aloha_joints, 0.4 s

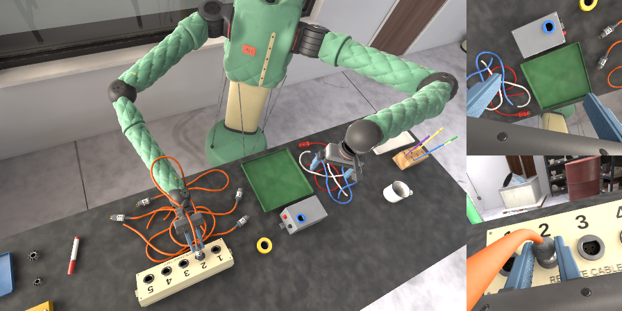R joints 75 35 -96 83 -38 -17 -60, 1034 -70 950, 82 56 -14, 56 -83 0, 27. L joints 113 55 -98 103 105 -97 48, 756 320 1244, 0 0 -100, 0 -100 0, 110. Torso joints 704. Camera 1223 -14 1986, -51 0 -86, -18 98 11
[1.975, 0.953, -1.712, 1.793, 1.834, -1.700, 0.840, 1.00, 1.314, 0.618, -1.680, 1.443, -0.659, -0.300, -1.042, 0.25, 0.704]

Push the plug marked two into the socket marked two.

[1.972, 0.951, -1.712, 1.786, 1.834, -1.700, 0.837, 1.00, 1.295, 0.593, -1.667, 1.403, -0.677, -0.285, -1.037, 0.00, 0.703]
